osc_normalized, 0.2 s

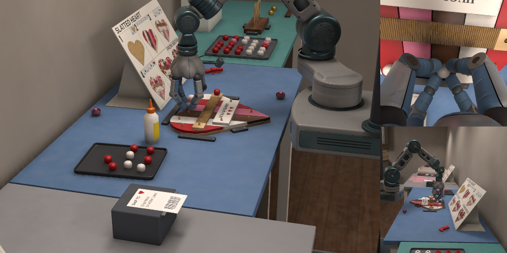R 500 -6 52, 0 0 -100, 62 78 0, 16, tips 0 -18 157, 18 0 156, 0 17 157, -17 0 156. Base. Camera 2 1707 783, 25 -87 -41, -96 -27 -1

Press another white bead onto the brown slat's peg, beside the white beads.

[0.001, 0.002, -0.022, 0.000, 0.000, 0.000, 0.99, 0.000, 0.000, 0.000, 0.000, 0.000, 0.000, 0.000, 0.000, 0.000, 0.000, 0.000, 0.000, 0.000, 0.000, 0.000]
